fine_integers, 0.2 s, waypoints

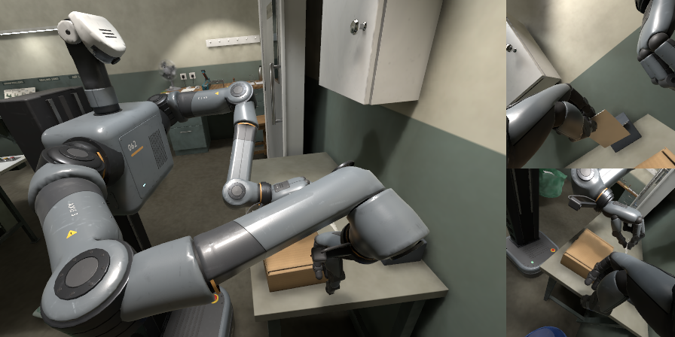R 580 -270 161, -7 -15 -99, -19 97 -13, 20, tips 17 29 124, 25 65 125, 6 65 124, -14 65 121. L 594 -80 190, 70 10 -71, -70 -11 -71, 0, tips 16 -42 122, 24 -53 124, 6 -55 122, -14 -43 57. Base. Camera 490 -583 589, -10 88 -47, 99 7 -8
57971,-26960,16100,2890,-30375,2159,1967,1700,2881,12373,2512,6476,12484,560,6519,12449,-1423,6542,12074,59392,-8006,18992,-18759,16046,-6790,0,1603,-4196,12171,2405,-5326,12402,560,-5519,12240,-1356,-4293,5680,0,0,0

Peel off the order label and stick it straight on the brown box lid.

57973,-26957,16088,2891,-30383,2165,1990,1707,2859,12376,2487,6493,12501,560,6464,12495,-1452,6557,12078,54297,-8935,18466,-18783,16099,-6688,0,1802,-5096,11871,2325,-4490,12030,560,-4919,11940,-1340,-4248,5717,7,0,5
